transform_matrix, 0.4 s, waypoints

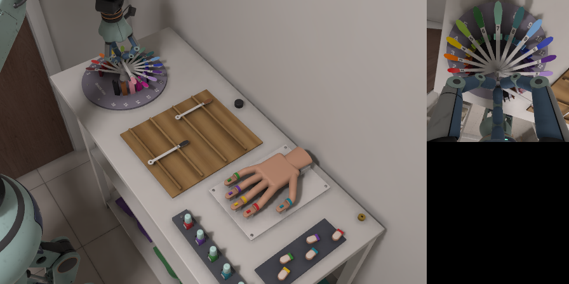R 481 303 888, 0 -1 -100, -3 -100 1, 10, tips 0 -13 132, 11 6 133, -11 6 133. Base. Camera 78 -766 1829, 37 52 -77, 82 -57 0
matrix: 0.999 -0.032 0.001 0.481 -0.032 -0.999 -0.014 0.303 0.002 0.014 -1.000 0.888; gripper: 0.010; thumb: 0.000 -0.013 0.132; index: 0.011 0.006 0.133; middle: -0.011 0.006 0.133
base: 0.000 0.000 0.000

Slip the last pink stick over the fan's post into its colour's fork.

matrix: 0.999 -0.037 0.006 0.481 -0.037 -0.999 -0.028 0.303 0.007 0.028 -1.000 0.878; gripper: 0.000; thumb: 0.000 -0.010 0.131; index: 0.007 0.004 0.130; middle: -0.007 0.005 0.130
